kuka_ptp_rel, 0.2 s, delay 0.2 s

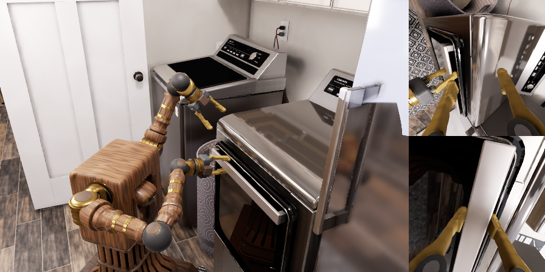R joints 92 15 107 120 -148 -62 158, 427 146 856, 65 73 -21, 15 15 98, 40. L joints 166 31 70 97 112 103 -159, 363 205 1034, 59 30 -75, 34 75 57, 80. Torso joints 35. Camera 755 -989 1582, -31 84 -45, 94 35 0

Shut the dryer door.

R: PTP_REL {A1 0.20, A2 -0.39, A3 0.07, A4 -0.39, A5 0.68, A6 -0.06, A7 -0.03}
R: GRIP(31.0)
L: PTP_REL {A1 0.00, A2 0.06, A3 0.00, A4 0.03, A5 -0.01, A6 0.00, A7 -0.01}
